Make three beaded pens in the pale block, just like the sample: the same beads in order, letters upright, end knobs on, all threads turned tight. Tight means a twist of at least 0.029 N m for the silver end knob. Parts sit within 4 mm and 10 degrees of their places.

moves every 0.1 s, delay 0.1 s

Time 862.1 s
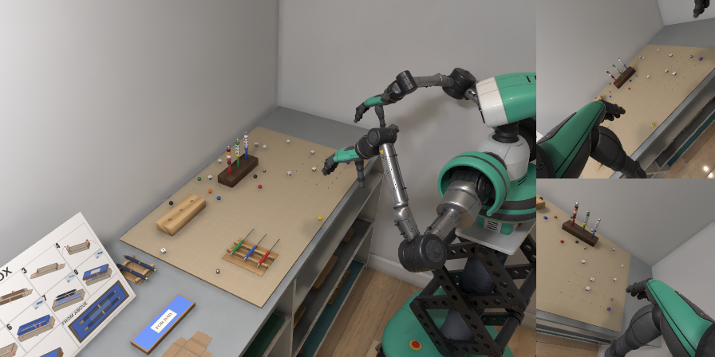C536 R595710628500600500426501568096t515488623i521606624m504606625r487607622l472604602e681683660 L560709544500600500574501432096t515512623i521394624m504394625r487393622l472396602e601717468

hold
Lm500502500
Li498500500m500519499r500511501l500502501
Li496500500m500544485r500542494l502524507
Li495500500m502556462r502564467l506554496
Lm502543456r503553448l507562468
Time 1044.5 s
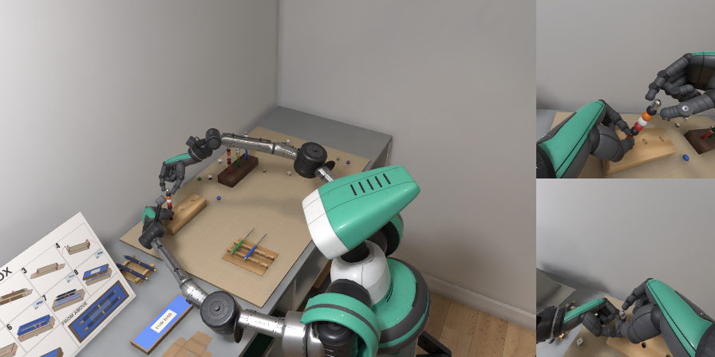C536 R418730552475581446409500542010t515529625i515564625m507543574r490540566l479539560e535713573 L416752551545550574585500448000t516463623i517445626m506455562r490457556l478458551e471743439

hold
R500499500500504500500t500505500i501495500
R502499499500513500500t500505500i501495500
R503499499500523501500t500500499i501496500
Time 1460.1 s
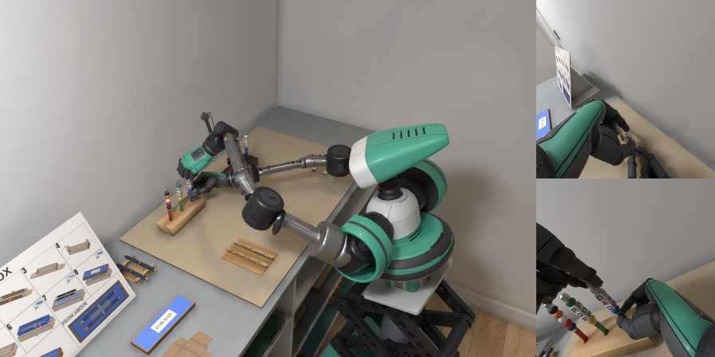C536 R433753577429536440435500576000t516536624i517556625m507545563r490543556l478542551e566736606 L431728576476591533582501558008t515469624i516436625m506456573r490459565l478460559e496704498

L501499500500501500500t500496500m500500501
L501499500500504500500t500496500i500503500
L500499499501512500500i500503500
L499500499501522500500t500496500i500503500
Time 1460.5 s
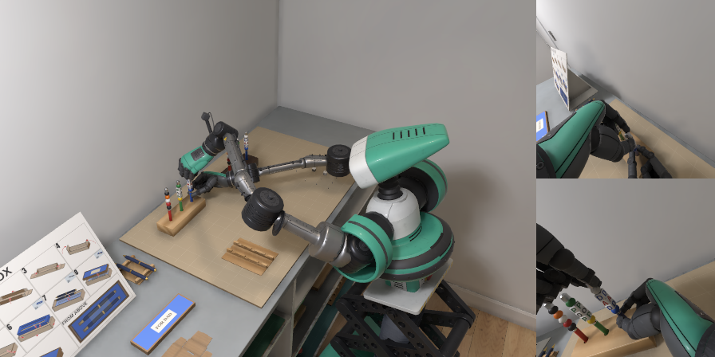C536 R433753578429536440435500576000t516536624i517556625m507545563r490543556l478542551e566736606 L432728576479592534585500553002t515465624i516439625m506457574r490460566l479461560e496704497

L497500498500531500500t500499500i500501500
L497499499500537499500t500495498i500505498m500500499r500500498l500500499e495512471
L498499499501536500500t501491497i502509497m500500497r500500497l500500497
L498499500501530500500t501490496i502510496l501500497
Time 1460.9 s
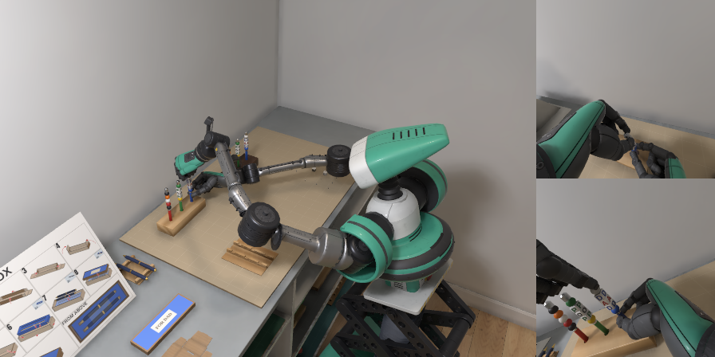C536 R433753577429536440435500576000t516536624i517556625m507545563r490543556l478542551e566736606 L431728576497592540600499509000t515464624i516441625m506457574r490459565l479461559e493708486

L499498500501518500500t500490497m500500497r500500497
Lt500491497i501507498m500500497r500500497l501499498
L500499499m500500497l500500498
Lm500500497r500500497l500500498
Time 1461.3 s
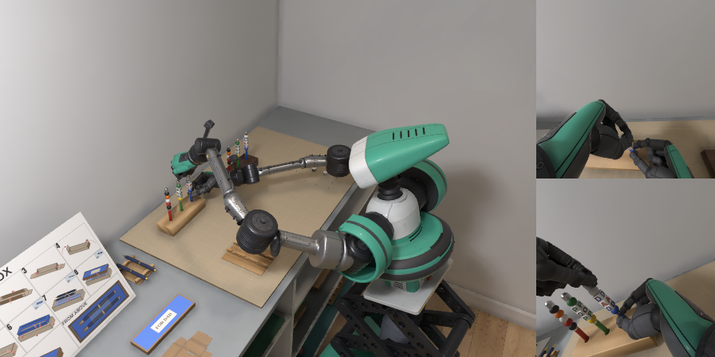C536 R433753577429536439435500576000t516536624i517555625m507545563r490543556l478542551e566736606 L431728576506591540599500486000t516457622i517447623m506456570r490460562l479460556e492712482

L499500499500500500500l500500498
Lt499500500i499500500m500501500r499500500l501500500
Lt499507501i499494501m500501503r499500503l500500503
Lt498512502i498490502m500500505r500500504l500501504
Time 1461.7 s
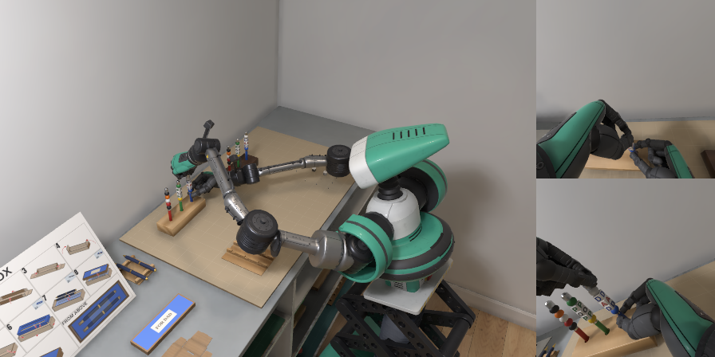C536 R433753577429536439435500576000t516536624i517555625m507545563r490543556l478542551e566736606 L431728576506591540599500486000t517458623i517447623m506457568r490460560l479460554e492712482

Lt498512502i498489502
L501499500t499510501i499493501m500499503r500500502l500500502
Lt500504500m500500502r500500502l500500502
Lt500501500i500499500r500500502
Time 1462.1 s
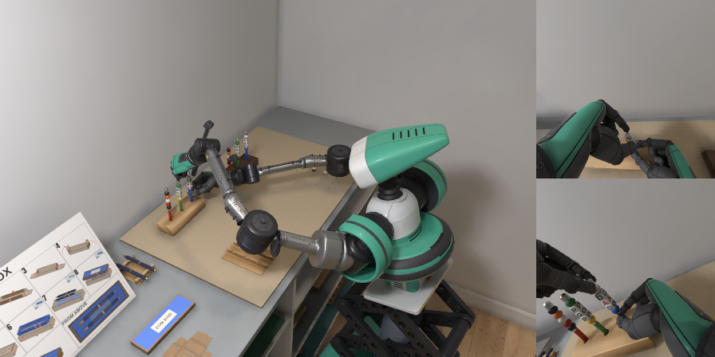C536 R433753578429536440435500576000t516536624i517556625m507545563r490543556l478542551e566736606 L431728576506591540599499487010t515471625i515436625m506456573r490460564l479461558e492712482

Rt503518493 Lt500499500
hold
Lt500499500
hold
hold
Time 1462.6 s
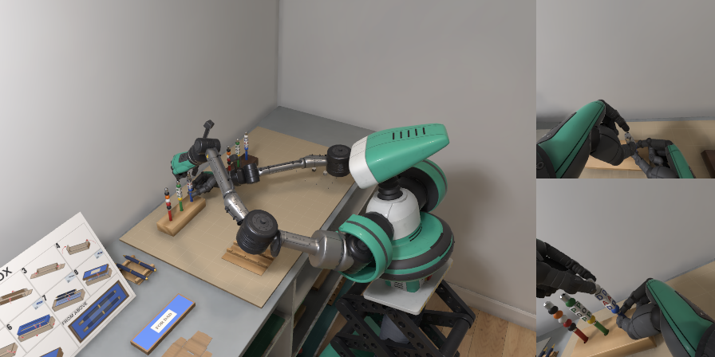C536 R433753578429536440435500576000t516537624i517556625m507545563r490543556l478542551e566736606 L431728576506591540599500486010t515471625i515436625m506457574r490460566l479461559e492712482

L500500499
L499500498
hold
hold
hold
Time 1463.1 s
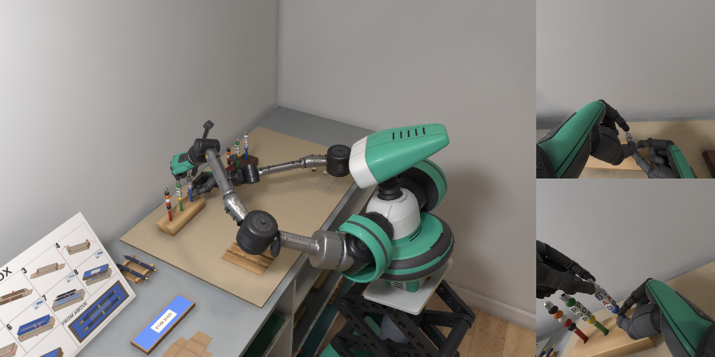C536 R433753577429536440435500576000t516537624i517556625m507545563r490543556l478542551e566736606 L431728576506591540599500486010t515471625i515436625m506457574r490460566l479461559e492712482

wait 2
Rt501509497i501492497 Lt500495500i500505500
Rt501500500i500499500
Rt500499500i500501500 Lt500495500i501505500
R501499500t500498500i500501500 Lt500495500i501505500
R505497504t500498500i500502500 Lt500495500i501505500
